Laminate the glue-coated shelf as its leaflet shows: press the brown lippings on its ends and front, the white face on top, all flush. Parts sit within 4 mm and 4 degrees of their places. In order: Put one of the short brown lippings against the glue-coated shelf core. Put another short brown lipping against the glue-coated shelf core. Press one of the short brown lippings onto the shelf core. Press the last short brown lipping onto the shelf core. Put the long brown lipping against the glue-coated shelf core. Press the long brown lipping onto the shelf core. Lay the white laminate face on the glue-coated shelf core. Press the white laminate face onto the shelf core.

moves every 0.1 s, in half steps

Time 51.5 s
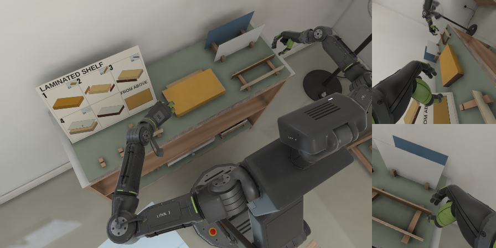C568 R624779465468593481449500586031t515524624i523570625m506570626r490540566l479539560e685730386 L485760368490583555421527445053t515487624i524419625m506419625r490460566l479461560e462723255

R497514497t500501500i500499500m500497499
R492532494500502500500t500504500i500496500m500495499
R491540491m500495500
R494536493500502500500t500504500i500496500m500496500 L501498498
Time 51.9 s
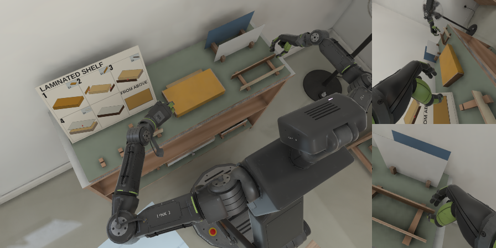C568 R623785464468593481450501586025t515527624i523567625m506566625r490540566l479539560e684733385 L485760368490583555421527445053t515487624i524419625m506419625r490460566l479461560e462723255

R496530494t500503500i500496500m500496500
R497526497t499503500i500496500m500495500
R499514497t499503500i500496500
Rt500503500i500496500m500496500
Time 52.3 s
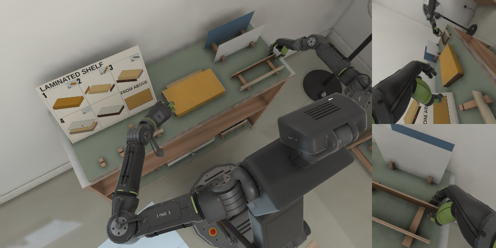C568 R622791463468593481450501587016t515530624i523562625m506561625r490540566l479539560e682735385 L485760368490583555421527445053t515487624i524419625m506419625r490460566l479461560e462723255

Rt500503500i500496500m500495500
Rt500503500i500496500
Rt500498500i500495500m500495500
Ri500495500m501500500
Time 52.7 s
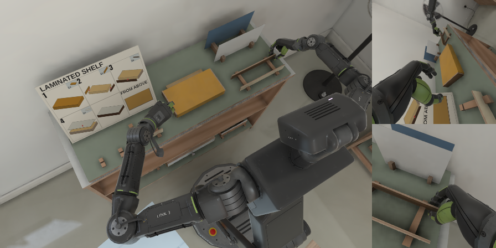C568 R622791463468593481450501587009t515533624i524558625m506557626r490540566l479539560e683735385 L485760368490583555421527445053t515487624i524419625m506419625r490460566l479461560e462723255

Ri500495500m500501500
Ri500495500
Rt500504499i500498499m500497499l500500499
Rt501512497i498495497m500493497r500501498l500500498
